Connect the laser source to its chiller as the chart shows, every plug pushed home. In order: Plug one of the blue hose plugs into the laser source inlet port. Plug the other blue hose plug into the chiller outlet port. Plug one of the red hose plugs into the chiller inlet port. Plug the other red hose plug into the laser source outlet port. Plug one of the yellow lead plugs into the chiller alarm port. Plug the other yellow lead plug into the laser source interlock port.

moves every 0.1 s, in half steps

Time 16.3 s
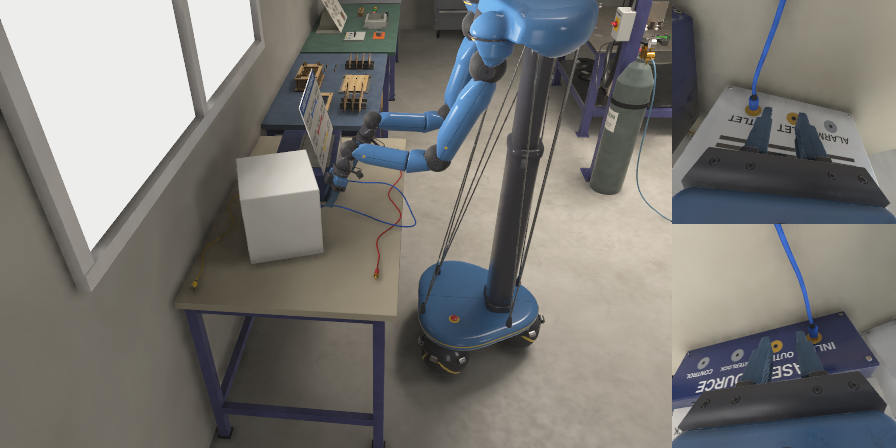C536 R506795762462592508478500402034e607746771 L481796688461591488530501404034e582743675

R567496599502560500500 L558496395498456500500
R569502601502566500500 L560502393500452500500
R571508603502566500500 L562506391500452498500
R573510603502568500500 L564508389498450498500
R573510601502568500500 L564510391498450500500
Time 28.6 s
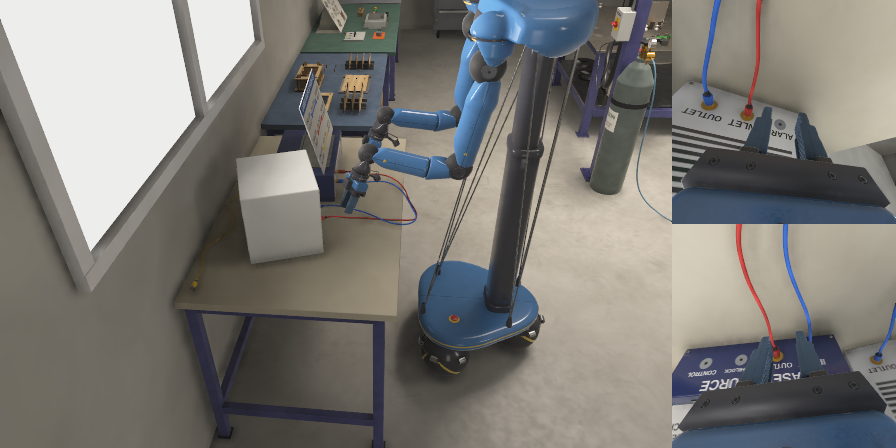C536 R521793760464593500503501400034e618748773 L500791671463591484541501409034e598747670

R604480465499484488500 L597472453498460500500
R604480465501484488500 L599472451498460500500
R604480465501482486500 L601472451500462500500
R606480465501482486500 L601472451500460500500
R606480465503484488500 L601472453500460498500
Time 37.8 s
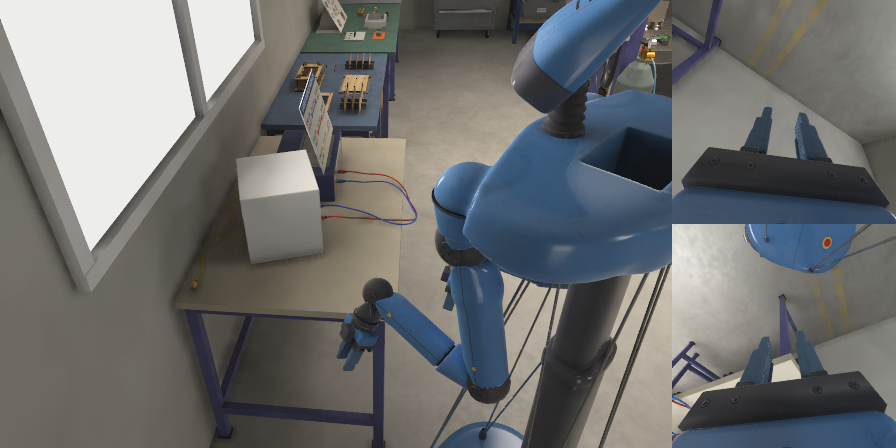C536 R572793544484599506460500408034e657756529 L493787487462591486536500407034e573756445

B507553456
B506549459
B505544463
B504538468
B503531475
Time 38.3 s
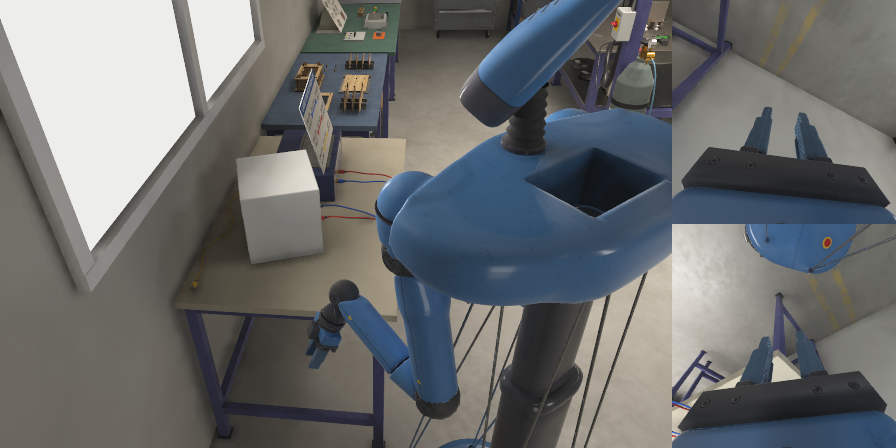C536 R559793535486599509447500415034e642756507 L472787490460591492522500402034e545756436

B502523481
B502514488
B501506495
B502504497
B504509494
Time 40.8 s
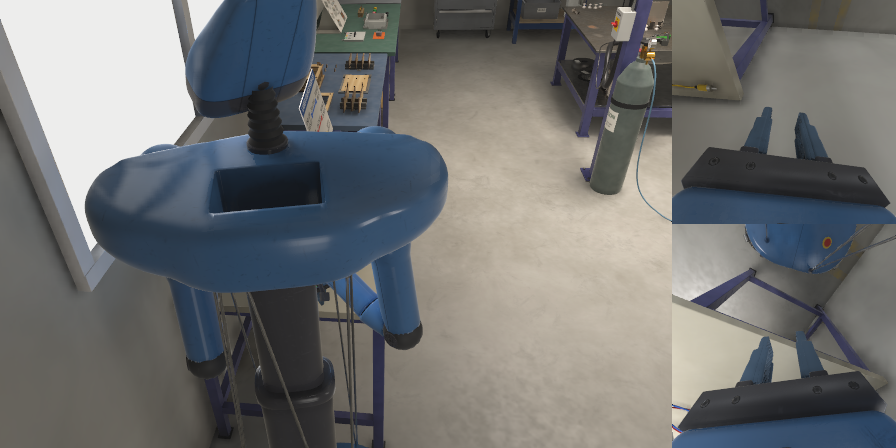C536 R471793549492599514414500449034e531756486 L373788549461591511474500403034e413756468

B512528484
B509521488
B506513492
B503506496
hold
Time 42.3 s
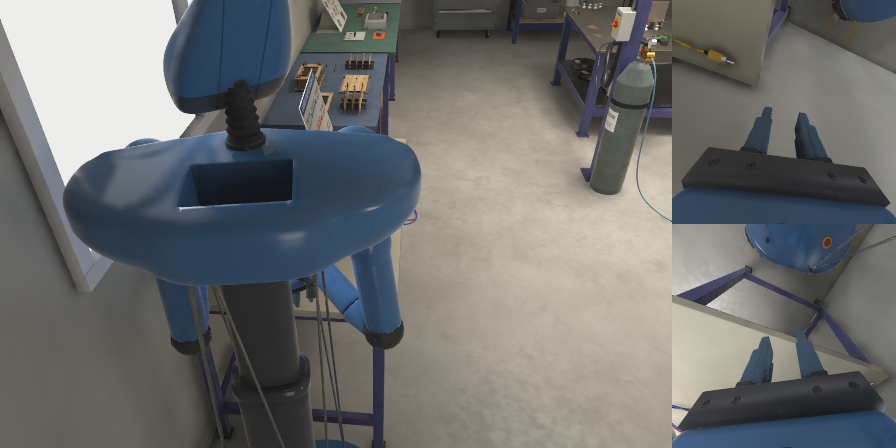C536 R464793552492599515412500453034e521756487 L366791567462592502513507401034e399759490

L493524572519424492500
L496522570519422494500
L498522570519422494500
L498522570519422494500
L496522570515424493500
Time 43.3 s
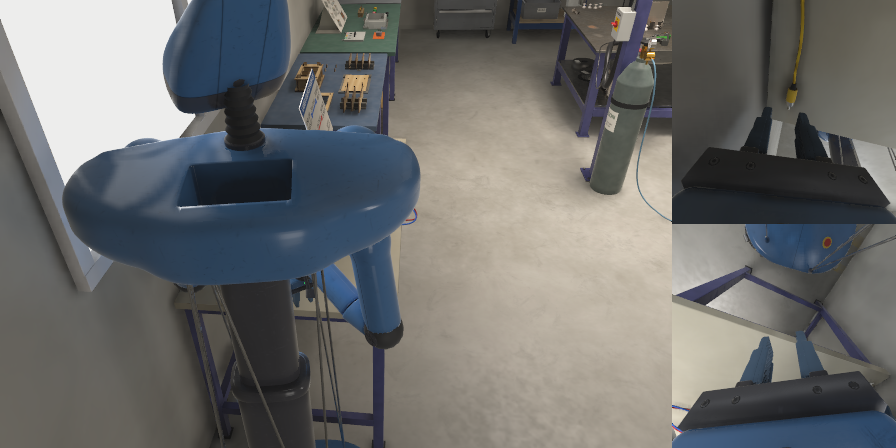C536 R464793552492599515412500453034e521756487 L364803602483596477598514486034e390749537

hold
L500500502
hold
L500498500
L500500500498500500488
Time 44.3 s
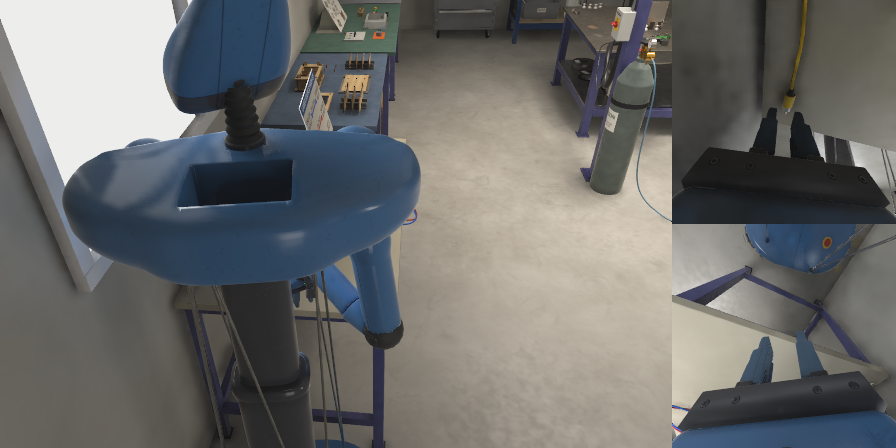C536 R464793552492599515412500453034e521756487 L365809603486592464599510488022e388744546

L502538498492500497500
L500532498
L500524498
L500516500
L500510502
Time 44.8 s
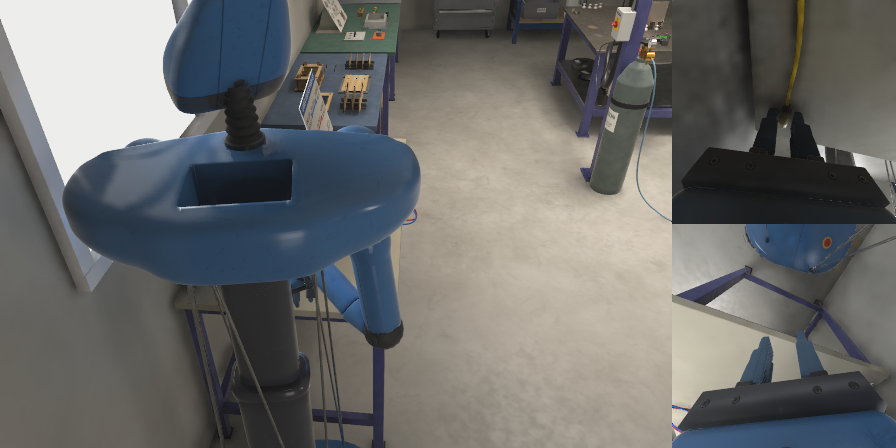C536 R464793552492599515412500453034e521756487 L365817602488591461599508488022e387741550

hold
L500502500
hold
hold
L500498500500502500478
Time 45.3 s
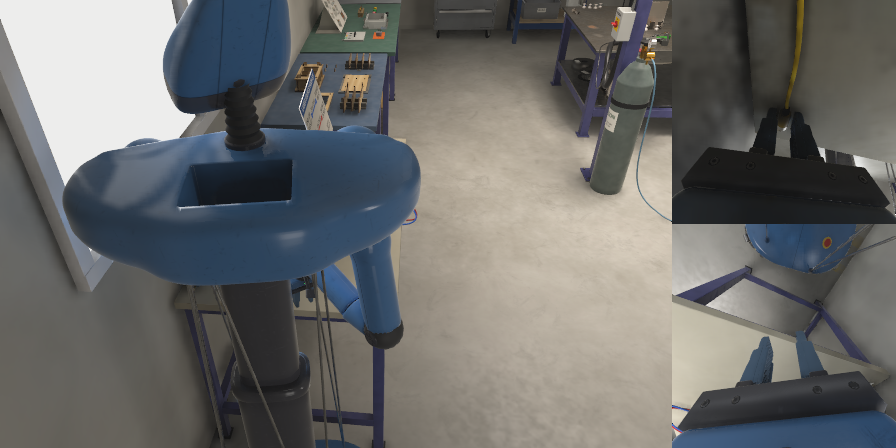C536 R464793552492599515412500453034e521756487 L365818602488591461599508488022e387741551

hold
L500500500500500500500
hold
hold
hold
L500498500
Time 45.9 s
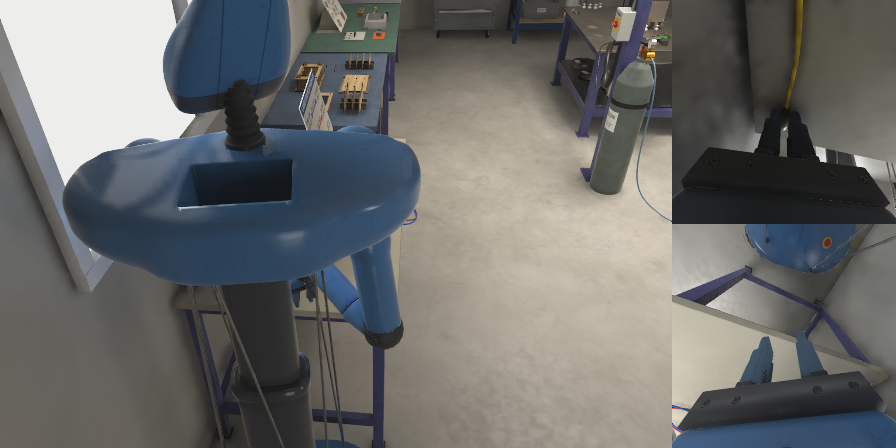C536 R464793552492599515412500453034e521756487 L365818602487591461599508487015e387741551

L500488500
L500476498502500500500
L502460498508500503500
L508450497516500503500
L519450490524502504500
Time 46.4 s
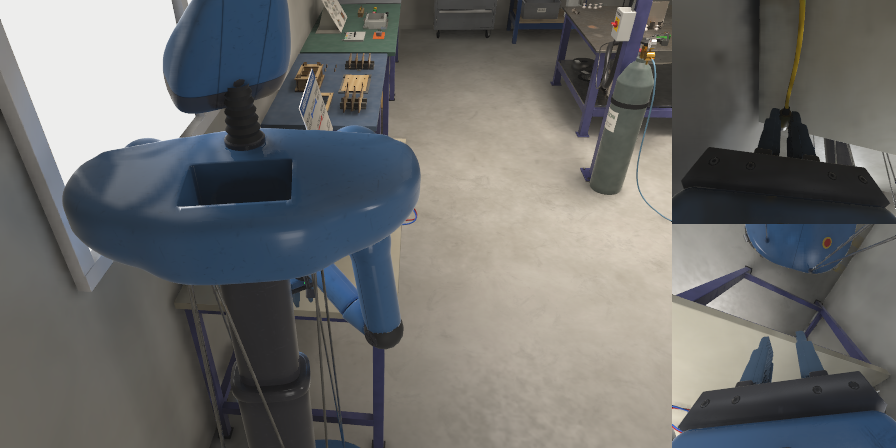C536 R464793552492599515412500453034e521756487 L366809602486594470599511488015e389746543

L528452482532506503500
L541452474536508501500
L554450463536512501500
L564448454536514499500
L571442448532516497500
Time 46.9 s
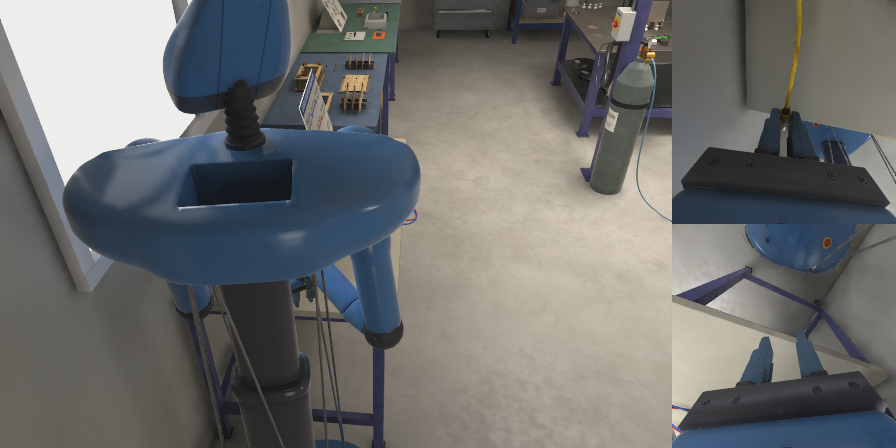C536 R464793552492599515412500453034e521756487 L380794592484599505597516482015e396757516

L571442448528516497500
L564448454524514496500
L552458463520512496500
L536472475512508497500
L521484488506504499500
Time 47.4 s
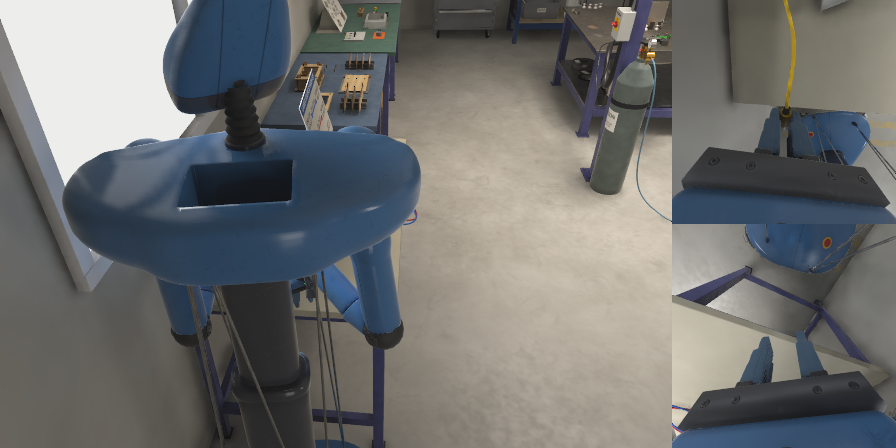C536 R464793552492599515412500453034e521756487 L393783582488596525595518475015e398759495

L508494497
L502500500
hold
hold
hold
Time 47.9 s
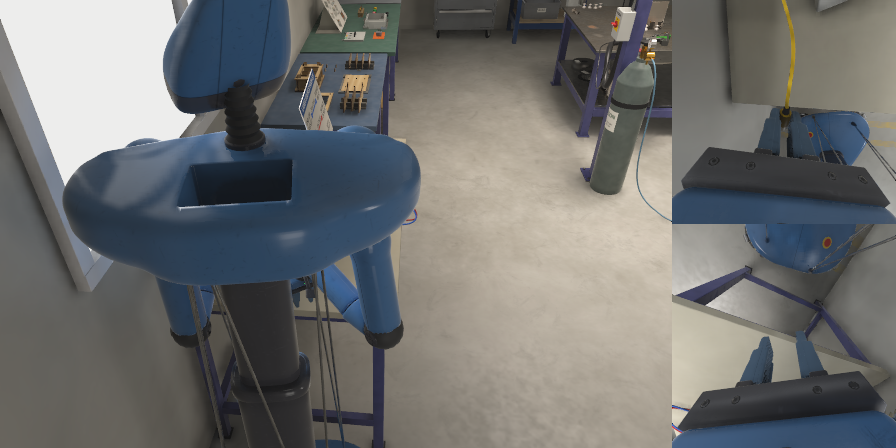C536 R464793552492599515412500453034e521756487 L394782581489596525595518475015e398759494

hold
hold
hold
hold
hold
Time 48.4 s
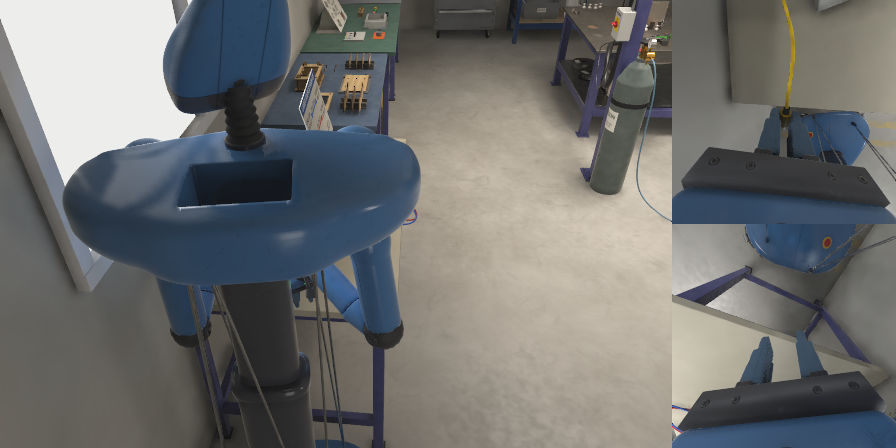C536 R464793552492599515412500453034e521756487 L394782582489596525595518475015e398759494

hold
B499499504
B496498512
B493497523
B490496533
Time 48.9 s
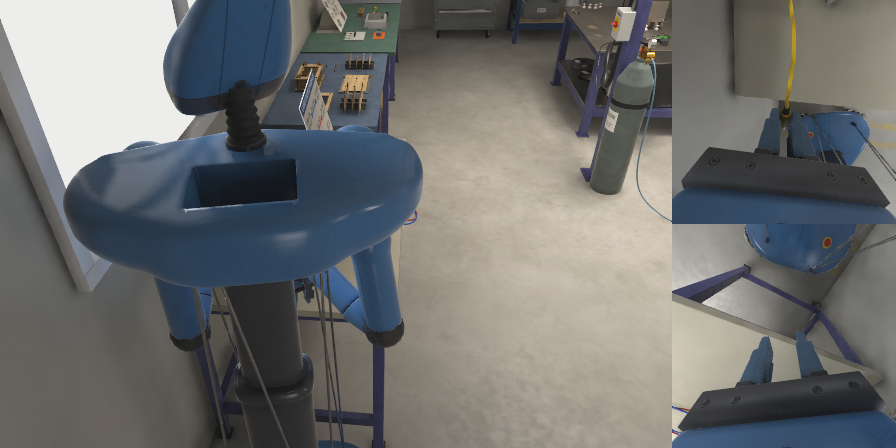C536 R462793551491599514414500449034e522756488 L390783577487596524596518480015e398759490

B487495542
B484494551
B482493559
B480492565
B478491571
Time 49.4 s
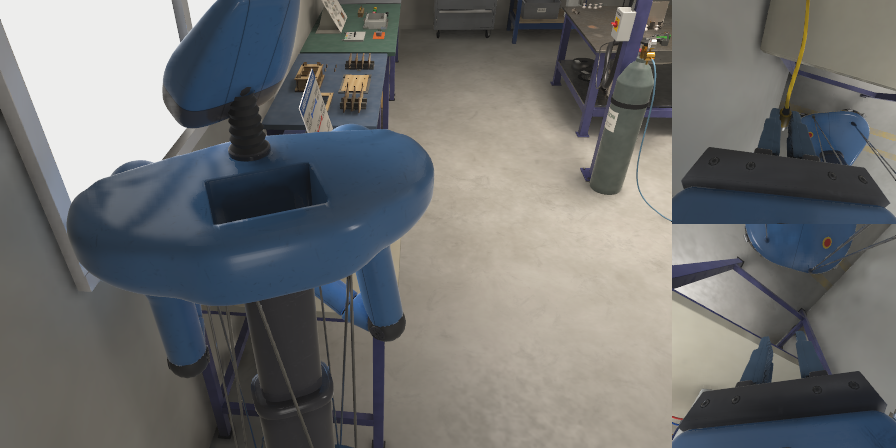C536 R451793541488599512428500431034e523756493 L375783551482596521598518502015e402759470

B477490575
B477490576
B477490577
B477490577
B477490576
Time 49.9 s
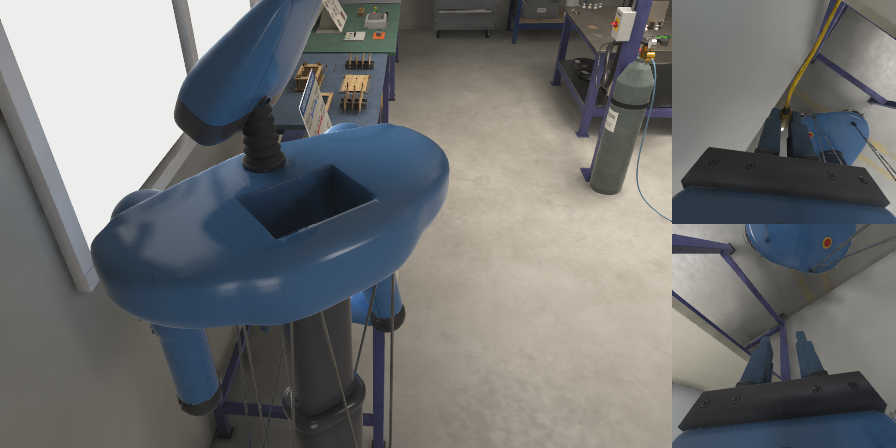C536 R440793526485599508451500413034e524756501 L365782513477596515594518530015e414759444

B478490572
B479491567
B481492562
B484494554
B486495546
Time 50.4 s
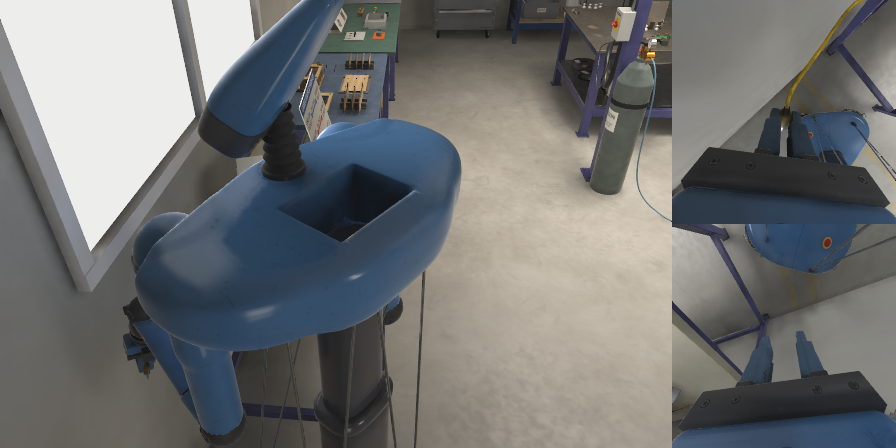C536 R436793512484599504473500404034e522756507 L366782481474596509584518552015e431759425

B489496537
B492496527
B495498517
hold
hold
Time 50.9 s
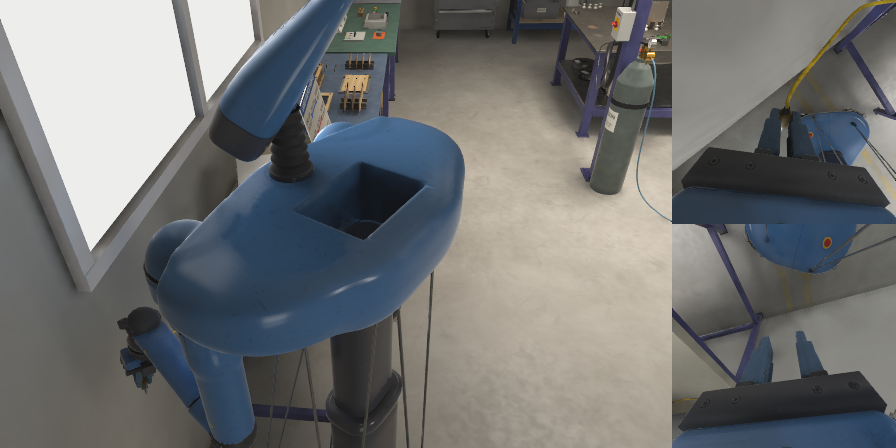C536 R435793507483599503480500402034e521756510 L368782472473596507580518558015e438759419

hold
hold
hold
hold
hold
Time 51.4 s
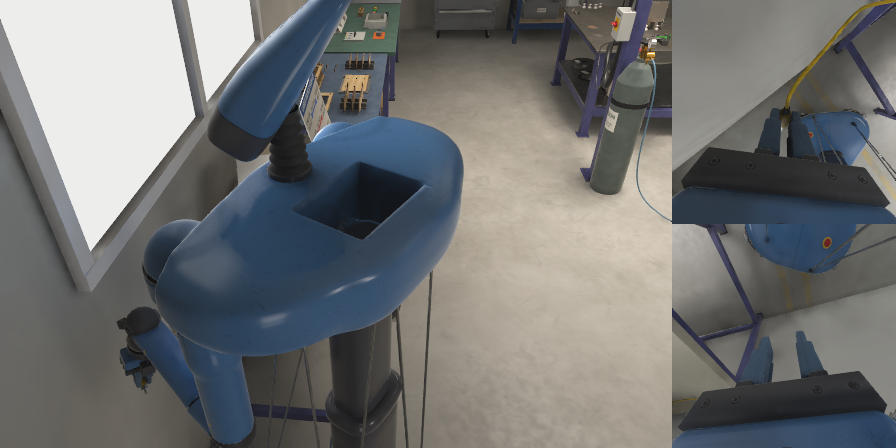C536 R435793507484599503480500402034e521756510 L367782472473596507580518558015e437759419

hold
B500500501
L500500502 B501499502
L502500504500502500500 B501499504
L503500506500504500500 B501499506
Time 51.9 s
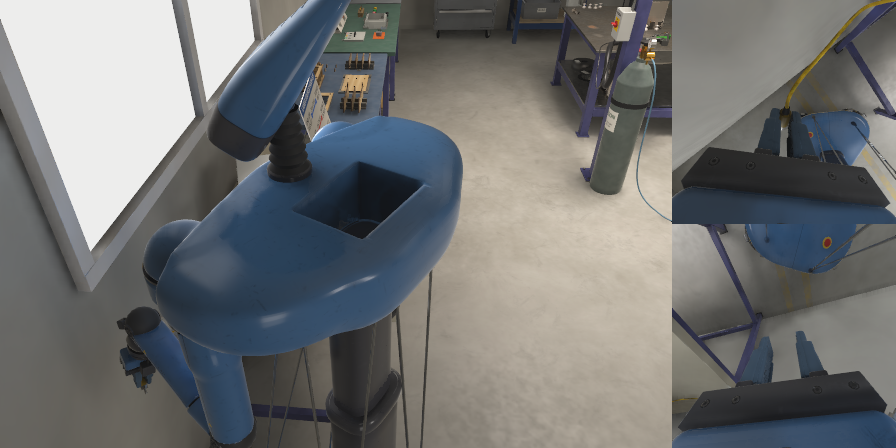C536 R434793507484599503481500402034e521756510 L367783472473596507580518557015e437759420

L503498508 B502498508
L503498508500504500500 B503497510
L503500510500504500500 B503497512
L503500512500506500500 B503497513
L505500512500506500500 B503496514
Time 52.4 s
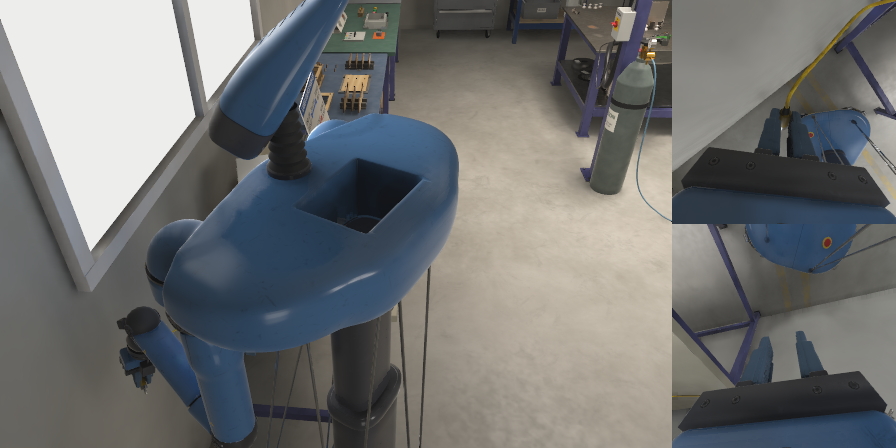C536 R431793507483599502485500401034e518756514 L367782472473596507580518557015e438759420

L507500515500506500500 B504495516
L507498517500508500500 B504495518
L507498517500508500500 B505495519
L507500517502508500500 B505495520
L506500519502508500500 B505495521
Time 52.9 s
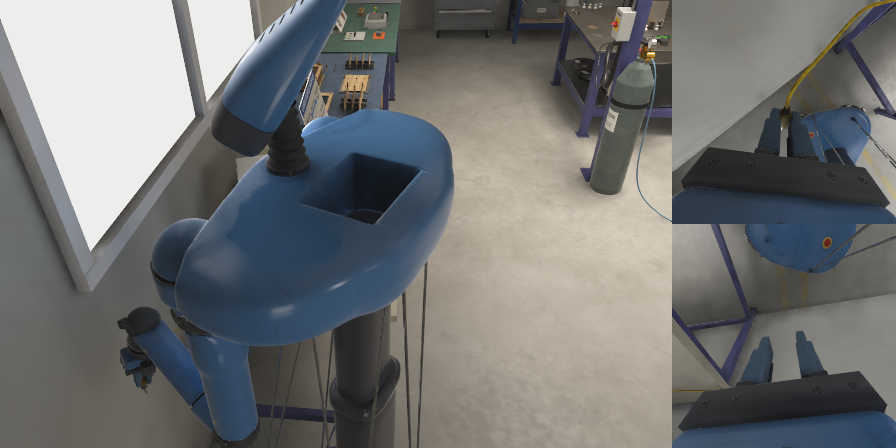C536 R427793507483599501492500400034e514756520 L367782472473596508580518557015e439759421

L506500519500508500500 B505495521
L506500519500508500500 B506494522
L508500521500508500500 B506494523
L508500523500510500500 B505494524
L506498521500510500500 B505494524
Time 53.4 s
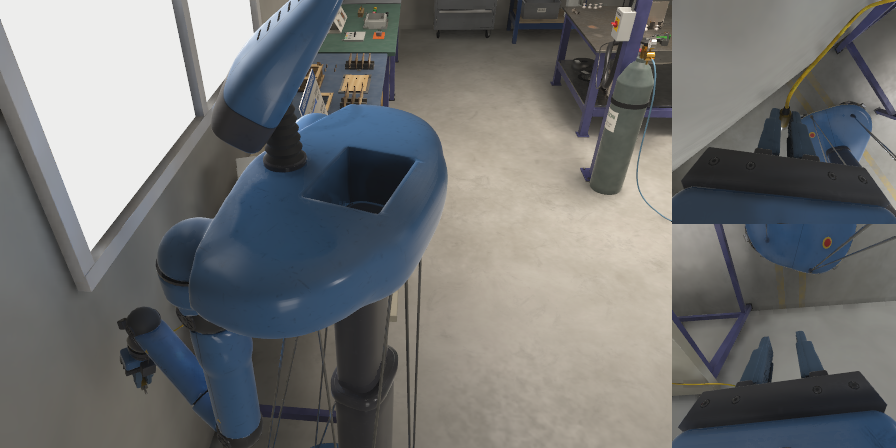C536 R422793507483599499501500400034e507756526 L367783472473596507580518558015e440759423

L508498519500510500500 B506494523
L508500519500510500500 B506494523
L506500521500508498500 B506494523
L506500521502508498500 B506494523
L508500519500508500500 B505494522
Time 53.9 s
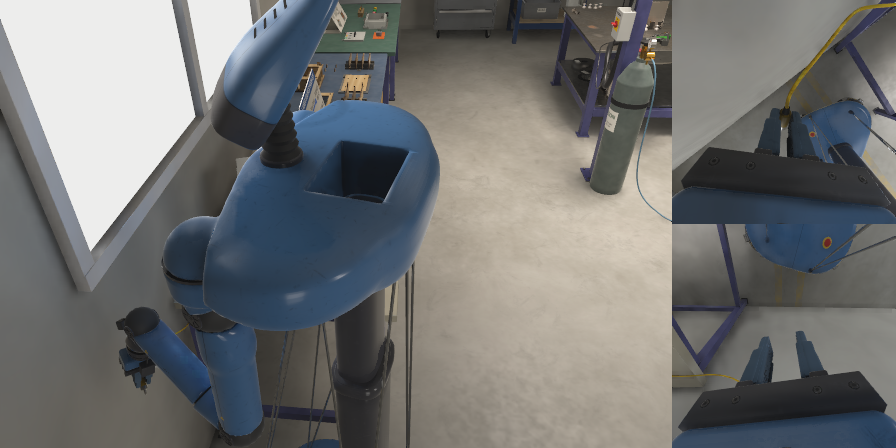C536 R417793506483599498509500400034e499756533 L367782472474596507580517558015e441759424

L508500519500508500500 B505494522
L509498517500508500500 B505495521
L507498517500508500500 B505495519
L505500514500508500500 B504495518
L505500514502508500500 B504496517
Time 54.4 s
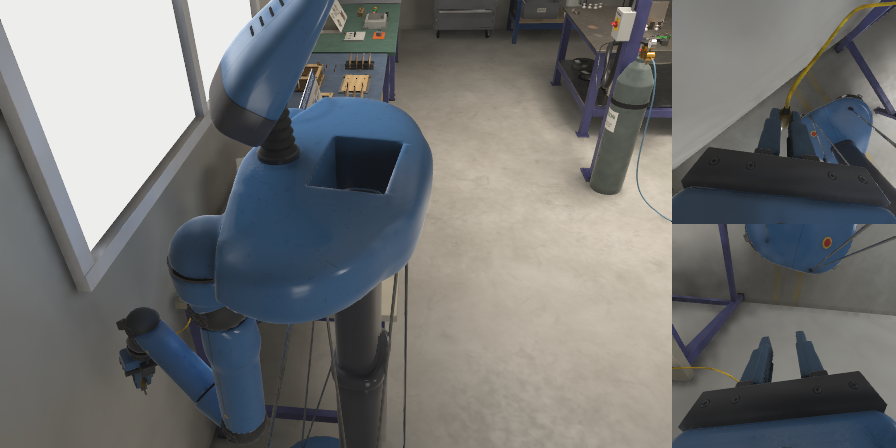C536 R413793504484599497517500401034e493756538 L367783471474596507580518558015e443759426

L505498514502506500500 B504496516
L505498512500504500500 B504496514
L503500510500504500500 B503497512
L503500508500504500500 B502497510
L503500506500504500500 B502497509
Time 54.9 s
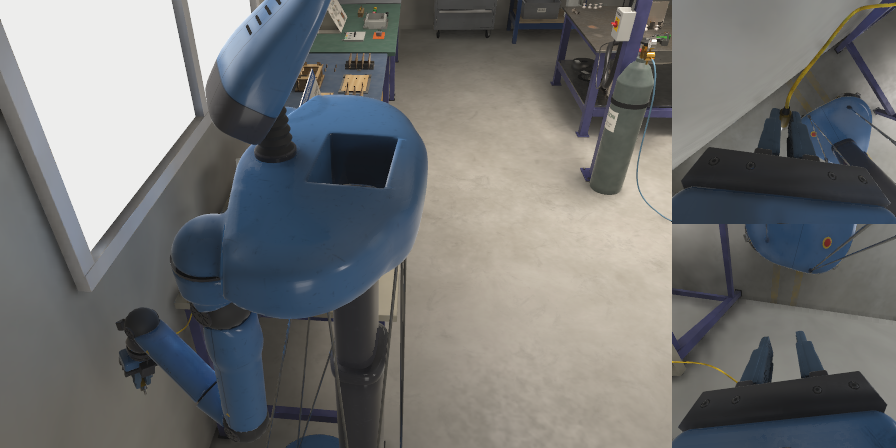C536 R410793503484599496522500403034e488756541 L367783471474596507579517558015e443759427

L503498506 B502498508
L501498506500502500500 B501499505
B501499503
L502500500
hold
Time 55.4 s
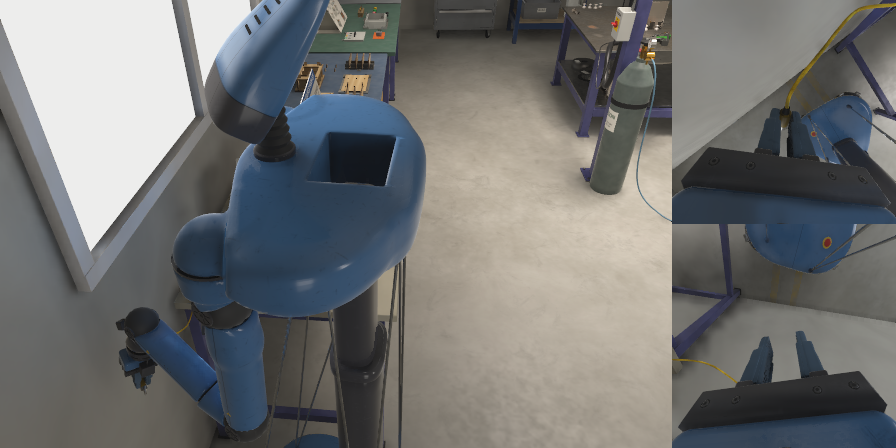C536 R409793503484599496524500403034e486756542 L367783471474596507579517558015e443759427

hold
hold
R497500512500506500500 L500494500500500502500
R493500530500512502500 L498488500500500504500
R487498553500522504500 L496478500497500508500
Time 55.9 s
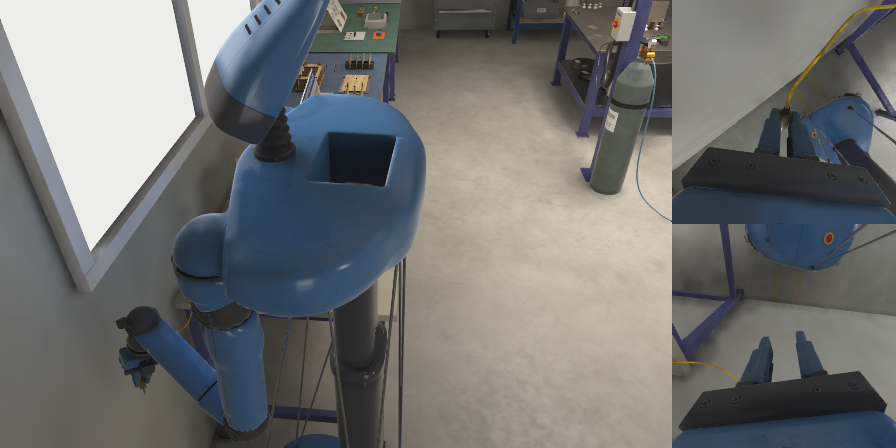C536 R408793507483598497517500402034e488756542 L367781471472596507579519558015e444759427

R483498575500530504500 L494466499497500512500
R479498595502538504500 L492456501497500516500
R476496606501544506500 L490448499494500520500
R474496610501546506500 L488438499494500524500
R474498612503546506500 L488430499494500526500
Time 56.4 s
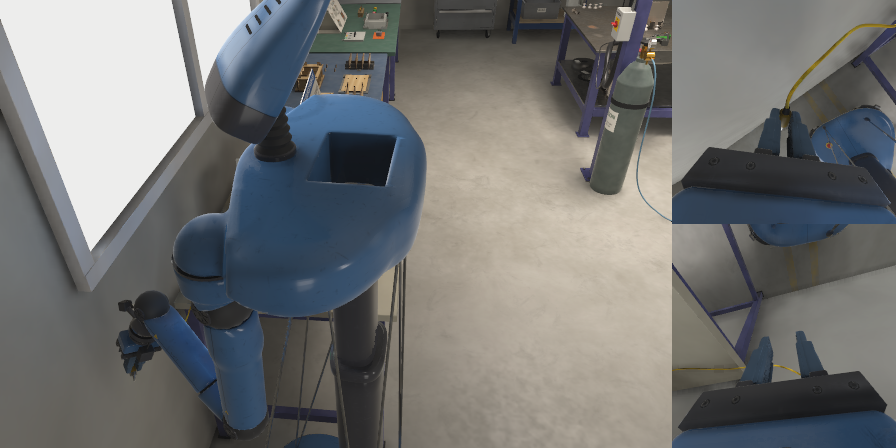C536 R402793535478598504479499402034e493755532 L364766471454589503574536557015e443759428

R474498614503546506500 L486428499494500526500
R474498614503548506500 L486426499494500526500
R476498614505548507500 L486426501492500525500
R476496614506548505500 L488428501492500525500
R476496614506546505500 L488428499488500525500
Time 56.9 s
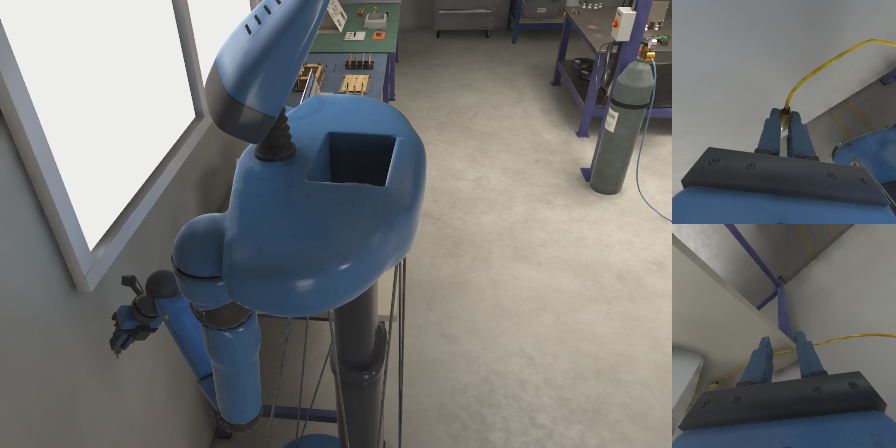C536 R396792566478596517438500421034e481758525 L361746471434575497563557553015e439758432

R476496614506546505500 L488428499484502523500
R476498614506548505500 L488428499478504518500
R478498614508546503500 L488428497472504516500
R478496612508546503500 L488430497465506513500
R478496608506546503500 L488430497461508508500
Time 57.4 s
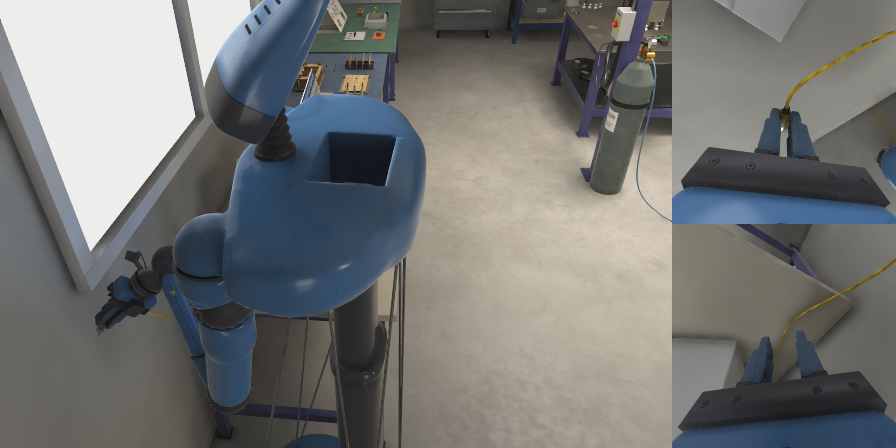C536 R391792597485594530411500455034e463759534 L357726470423561483554578532015e432756443

R478496608506544503500 L488430497457508506500
R478496608508544503500 L488430497455510506500
R480496609508546501500 L488436497457510506500
R480494609508546501500 L490442497461508505500
R481494599508540501500 L492452497470506503500
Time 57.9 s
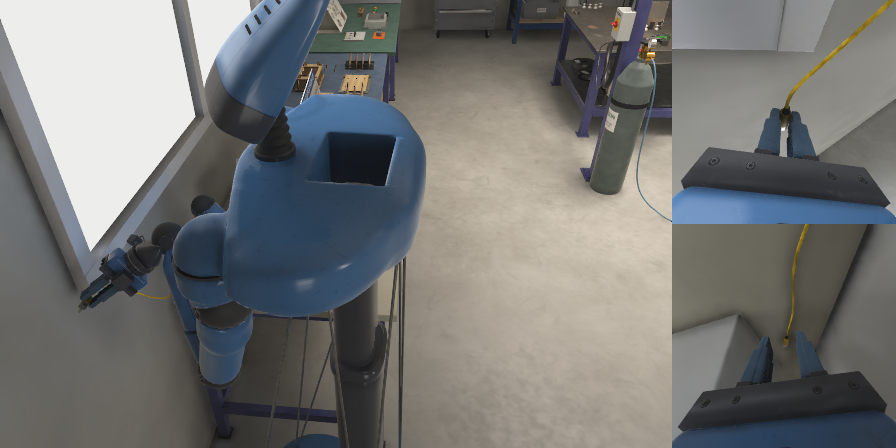C536 R386791627499592539400501496034e446755550 L354708470418547469551586496015e425751456

R482494583506534501500 L494464499476504504500
R489496559504526500500 L496474500484504503500
R493496537502516502500 L498484498490502501500
R497496516502508502500 L500492498
R500498504502502500500
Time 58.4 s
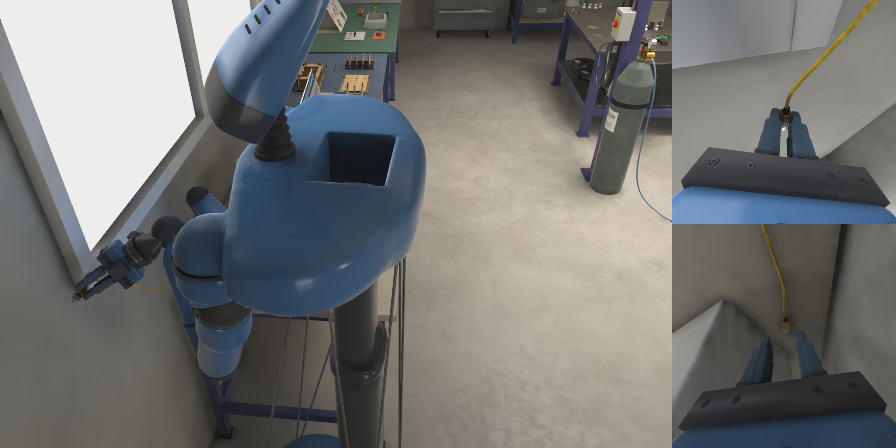C536 R384791639505591540401500513034e437749560 L353703470416542466549586485015e423749459

hold
R498498500 L500500498
hold
hold
hold
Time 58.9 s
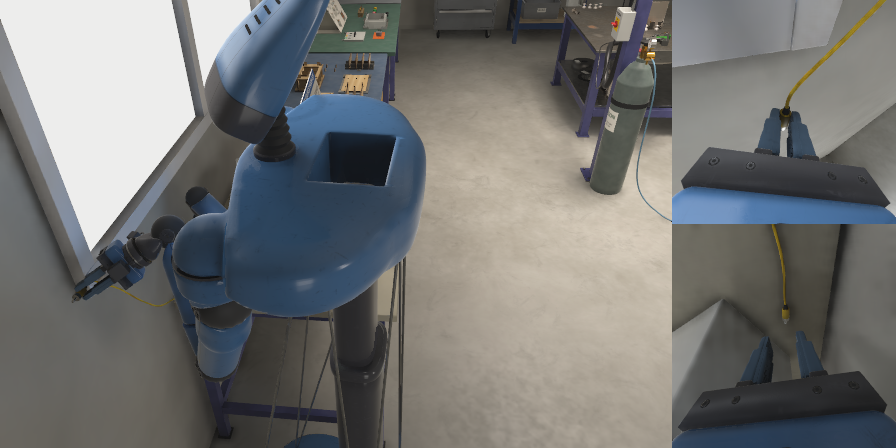C536 R384791639505591540401500513034e437749560 L353703470416542466549586485015e423749459

L498500498
R498500498
L500500500
R500498500
hold
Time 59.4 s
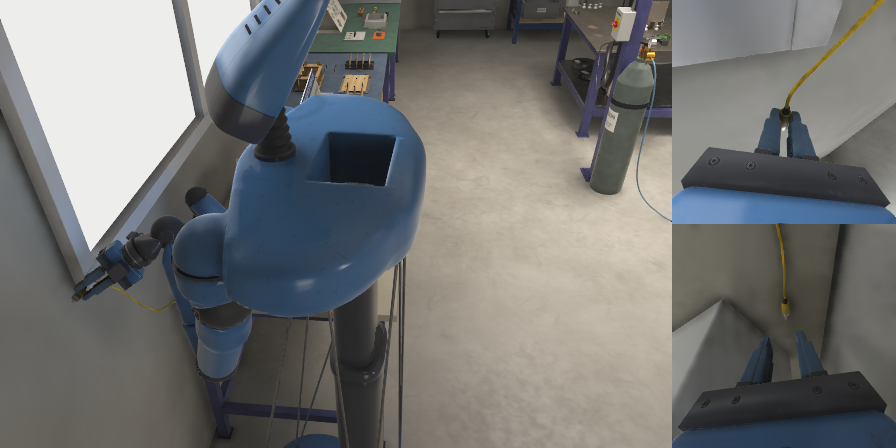C536 R383791639505591540401500513034e437749560 L353704470416542466549586485015e423749459

hold
hold
hold
hold
hold
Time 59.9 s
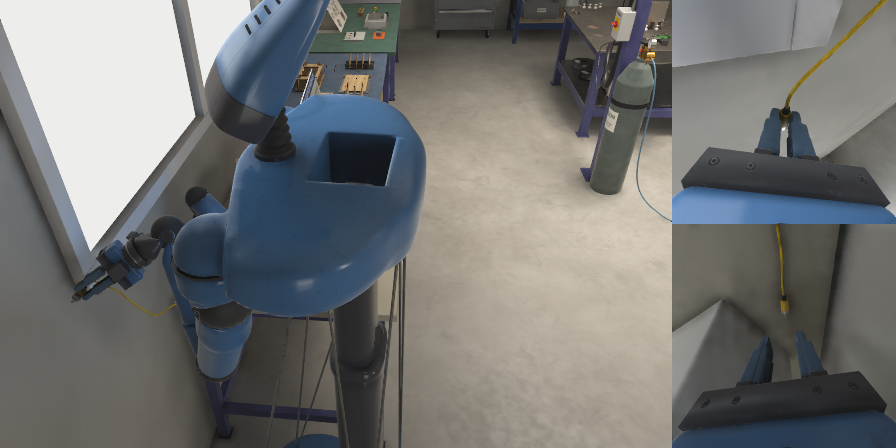C536 R383790639505591540401500513034e437749560 L353704470416542466549586485015e423749459

R500500500
hold
hold
hold
R500510502500502500496
R499524508500504500500
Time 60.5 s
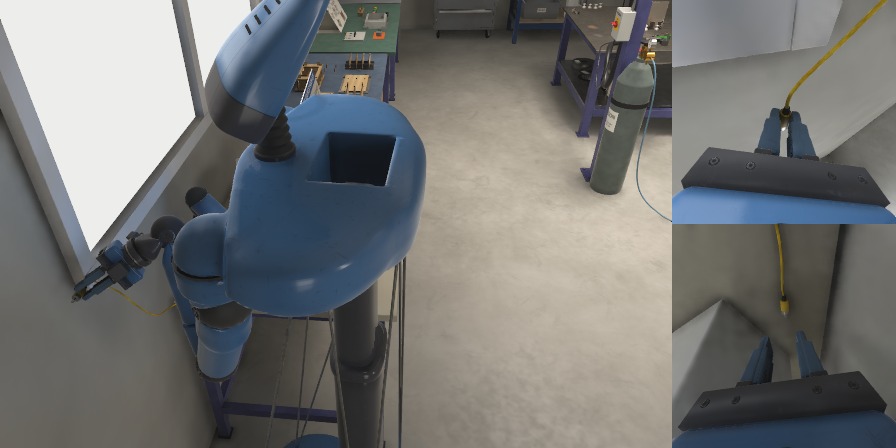C536 R383791639506591540401500514034e437749560 L353704470416542466549586485015e423749459

R497544514500508500500
R494560518500512500500
R495568516500510500500
R497566512500508502500
R499558506
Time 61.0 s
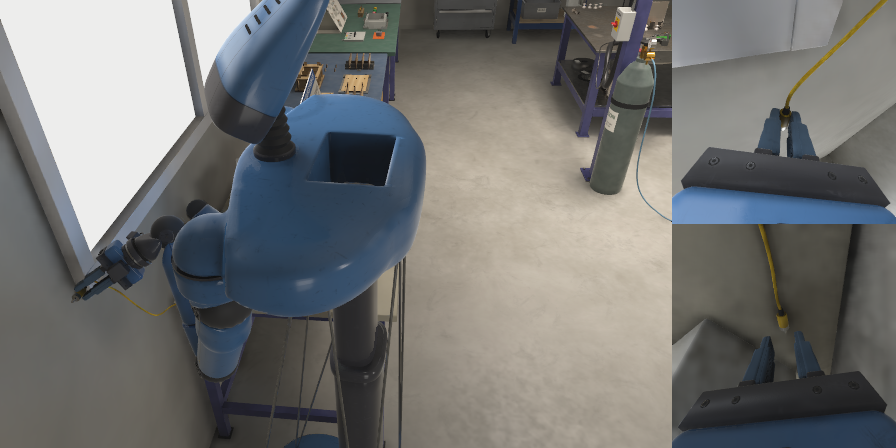C536 R382808643509591539402500522030e434746564 L353704470416542466549586485015e423749459

R500548502
R502538500500500500500
R500528500
R500518500
R500512500
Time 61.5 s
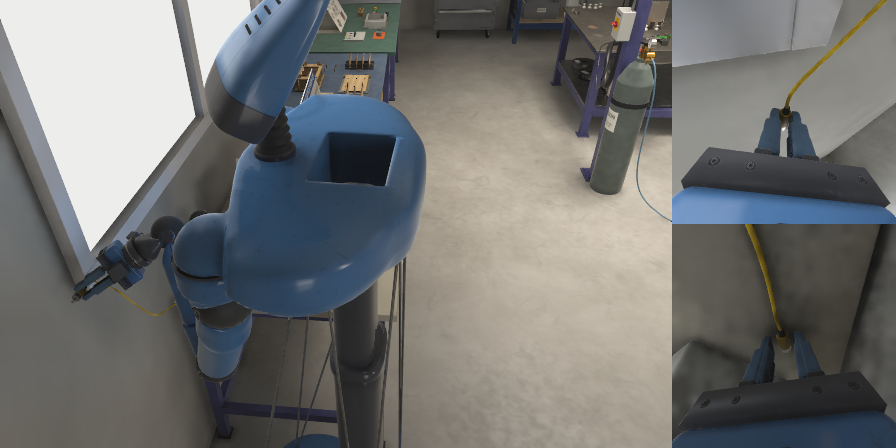C536 R382818644509591539403500523030e432745566 L353704470416542466549586485015e423749459

hold
hold
hold
R500500498
hold
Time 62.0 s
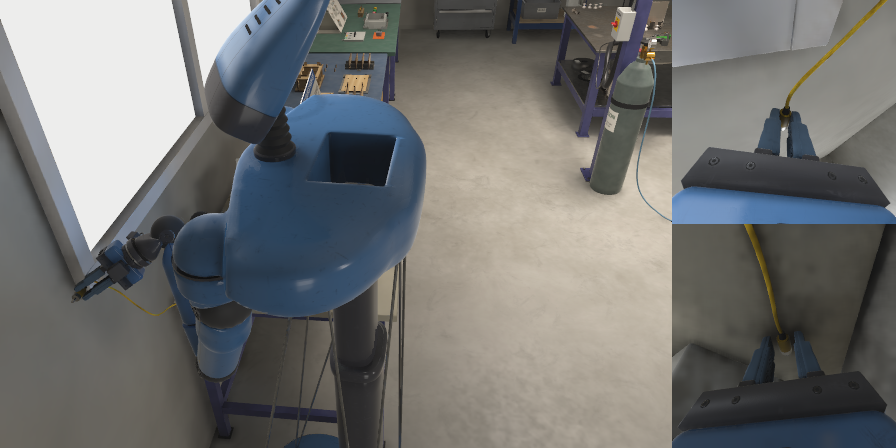C536 R382818644509591539403500523030e432745566 L353704470416542466549586485015e423749459

hold
hold
R500498500500500500470
hold
hold
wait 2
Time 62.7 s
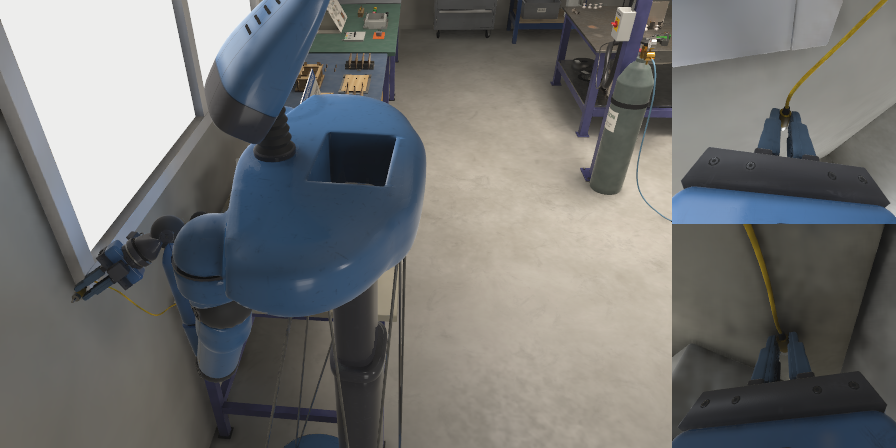C536 R382818644509591539403500523016e432745566 L353704470416542466549586485015e423749459

hold
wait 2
R500494500 L500502500
R500482500 L500510498
R501468492 L500526496498504498500
R500452480 L500542496497510494500
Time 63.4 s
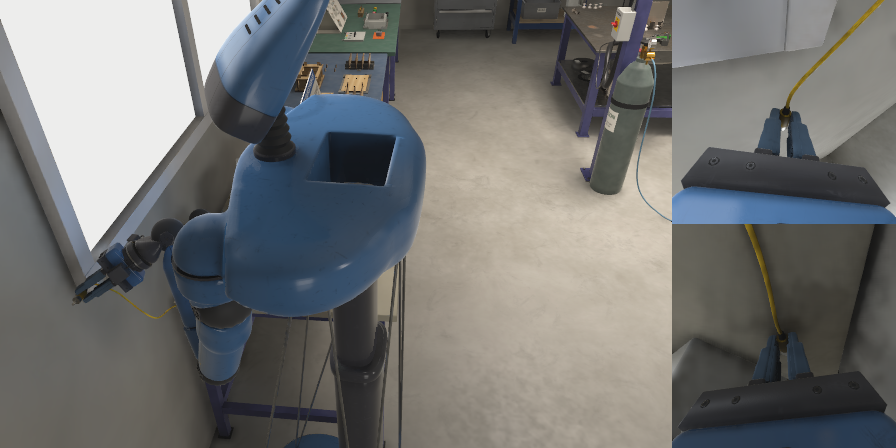C536 R382815643509592539403500523015e433746565 L353707469416543466550585484015e425751456

R497442462502494500500 L500556496495520488500
R494442437502482500500 L499572494492528481500
R492450415502470498500 L499584494488536475500
R489458403502460498500 L500588496487542471500
R485464396502452500500 L503586494485546468500
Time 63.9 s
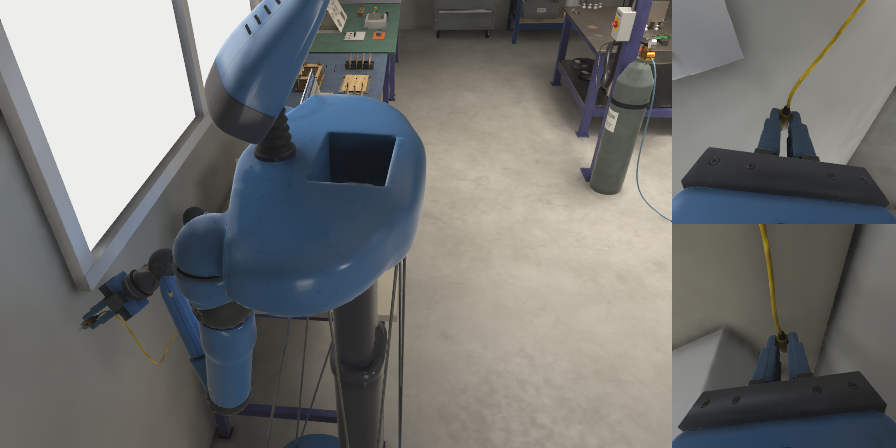C536 R380800625500591542400500501015e442753551 L352727468419557485557572460015e433757440

R486464392504446500500 L501586490481548470500
R486464392504444500500 L501582488478550472500
R484466392502442500500 L501578484476550476500
R484466392502442500500 L498576478474550478500
R484464390502442502500 L496576476472550481500
